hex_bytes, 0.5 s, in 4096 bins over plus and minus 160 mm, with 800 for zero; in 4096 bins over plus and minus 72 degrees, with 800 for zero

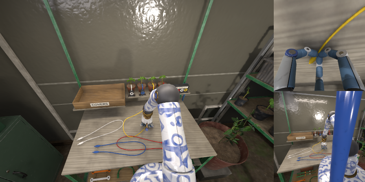R 81 794 538, 1 99 16, -82 -8 56, 0, tips 0 -13 132, 5 2 133, -5 3 133. Base. Camera 795, 0 62 79, 100 0 0

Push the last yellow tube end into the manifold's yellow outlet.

7E0817717800800800EE98007E981881981A8337DA80C833800800800
